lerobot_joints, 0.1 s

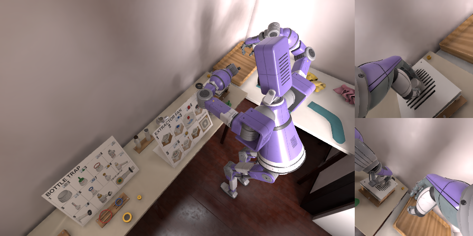R joints 120 77 -59 115 93 -87 22, 444 -300 1184, 0 0 -100, 96 30 0, 27, tips 15 26 124, 24 68 125, 6 67 125, -10 40 66. L joints 108 4 -86 93 46 -90 84, 518 -118 984, 0 0 -100, -100 4 0, 24, tips 15 -25 124, 24 -63 125, 6 -65 125, -10 -43 56. Torso joints 438. Base. Camera -111 815 2097, 43 -37 -82, -67 -74 -2
{"right_j1.pos": 119.6, "right_j2.pos": 77.5, "right_j3.pos": -59.1, "right_j4.pos": 115.5, "right_j5.pos": 92.6, "right_j6.pos": -86.9, "right_j7.pos": 22.2, "right_grip.pos": 28, "right_thumb_x.pos": 14.7, "right_thumb_y.pos": 25.6, "right_thumb_z.pos": 124.0, "right_index_x.pos": 24.2, "right_index_y.pos": 67.8, "right_index_z.pos": 125.4, "right_middle_x.pos": 5.6, "right_middle_y.pos": 67.4, "right_middle_z.pos": 124.7, "right_ring_x.pos": -9.7, "right_ring_y.pos": 40.0, "right_ring_z.pos": 66.1, "left_j1.pos": 107.6, "left_j2.pos": 4.3, "left_j3.pos": -85.8, "left_j4.pos": 92.7, "left_j5.pos": 45.7, "left_j6.pos": -90.4, "left_j7.pos": 83.8, "left_grip.pos": 25, "left_thumb_x.pos": 14.9, "left_thumb_y.pos": -24.9, "left_thumb_z.pos": 123.7, "left_index_x.pos": 23.6, "left_index_y.pos": -63.2, "left_index_z.pos": 125.0, "left_middle_x.pos": 6.2, "left_middle_y.pos": -65.4, "left_middle_z.pos": 125.0, "left_ring_x.pos": -10.2, "left_ring_y.pos": -42.9, "left_ring_z.pos": 55.8, "t1.pos": 437.8, "forward.pos": 0.0, "left.pos": 0.0, "turn_left.pos": 0.0}

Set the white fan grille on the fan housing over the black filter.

{"right_j1.pos": 119.6, "right_j2.pos": 77.5, "right_j3.pos": -59.1, "right_j4.pos": 115.5, "right_j5.pos": 92.5, "right_j6.pos": -86.9, "right_j7.pos": 22.2, "right_grip.pos": 28, "right_thumb_x.pos": 14.8, "right_thumb_y.pos": 25.4, "right_thumb_z.pos": 123.9, "right_index_x.pos": 24.1, "right_index_y.pos": 67.9, "right_index_z.pos": 125.3, "right_middle_x.pos": 5.6, "right_middle_y.pos": 67.4, "right_middle_z.pos": 124.7, "right_ring_x.pos": -9.8, "right_ring_y.pos": 39.8, "right_ring_z.pos": 65.8, "left_j1.pos": 107.3, "left_j2.pos": 4.4, "left_j3.pos": -86.0, "left_j4.pos": 92.6, "left_j5.pos": 45.3, "left_j6.pos": -90.2, "left_j7.pos": 83.9, "left_grip.pos": 10, "left_thumb_x.pos": 16.3, "left_thumb_y.pos": -38.0, "left_thumb_z.pos": 120.7, "left_index_x.pos": 22.6, "left_index_y.pos": -56.8, "left_index_z.pos": 123.0, "left_middle_x.pos": 6.0, "left_middle_y.pos": -59.1, "left_middle_z.pos": 122.7, "left_ring_x.pos": -10.2, "left_ring_y.pos": -43.0, "left_ring_z.pos": 55.8, "t1.pos": 437.8, "forward.pos": -0.1, "left.pos": 0.1, "turn_left.pos": 0.0}
